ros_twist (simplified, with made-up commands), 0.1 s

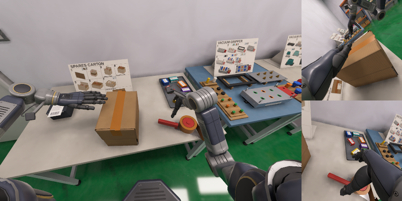R 473 -150 963, 9 26 -96, 95 -33 0, 96, tips 15 -12 123, 21 106 124, 4 107 125, -13 107 121, -28 104 102. L 463 286 972, 10 -33 -94, -19 92 -35, 30, tips 55 -104 74, 27 -144 97, 5 -153 102, -18 -145 97, -40 -123 85. Base. Head -3 47. Camera 113 -3 1409, 68 -4 -73, -5 -100 0

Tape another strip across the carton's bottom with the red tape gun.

right_twist: {linear: {x: 0.000, y: 0.000, z: -0.180}, angular: {x: 0.00, y: 0.00, z: 0.00}}
right_gripper: {position: 0.077}
right_thumb: {thumb_x: 0.000, thumb_y: 0.060, thumb_z: 0.000}
right_index: {index_x: 0.000, index_y: -0.060, index_z: 0.000}
right_middle: {middle_x: 0.000, middle_y: -0.060, middle_z: 0.000}
right_ring: {ring_x: 0.000, ring_y: -0.070, ring_z: 0.000}
right_little: {little_x: 0.000, little_y: -0.050, little_z: 0.030}
left_twist: {linear: {x: -0.010, y: 0.000, z: -0.040}, angular: {x: 0.00, y: 0.00, z: 0.00}}
left_gripper: {position: 0.030}
left_thumb: {thumb_x: 0.000, thumb_y: 0.000, thumb_z: 0.000}
left_index: {index_x: 0.000, index_y: 0.000, index_z: 0.000}
left_middle: {middle_x: 0.000, middle_y: 0.000, middle_z: 0.000}
left_ring: {ring_x: 0.000, ring_y: 0.000, ring_z: 0.000}
left_little: {little_x: 0.000, little_y: 0.000, little_z: 0.000}
cmd_vel: {linear: {x: 0.000, y: 0.000}, angular: {z: 0.00}}
head: {pan: 0.00, tilt: 0.00}
